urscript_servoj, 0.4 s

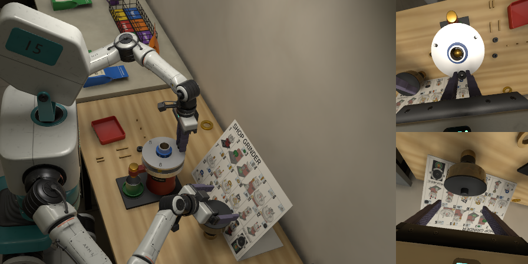R joints 60 55 -70 115 -147 46 -130, 603 -155 174, 78 34 -53, -40 92 1, 128. L joints 105 22 -99 83 -75 88 -113, 505 91 209, 0 0 -100, -14 99 0, 25. Torso joints 311. Base. Camera 171 -1042 1434, 23 68 -70, 97 -21 12
servoj([1.0489, 0.9540, -1.2257, 2.0024, -2.5713, 0.8095, -2.2761]) # right
rq_move(0) # right
servoj([1.8401, 0.3902, -1.7353, 1.4515, -1.3176, 1.5381, -1.9675]) # left
rq_move(206) # left
set_torso([0.311])
set_base([0.000, 0.000, 0.0000])

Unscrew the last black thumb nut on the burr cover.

servoj([1.8464, 0.3816, -1.7469, 1.4395, -1.3059, 1.5393, -1.7643]) # left
rq_move(255) # left
set_base([0.000, 0.000, 0.0001])
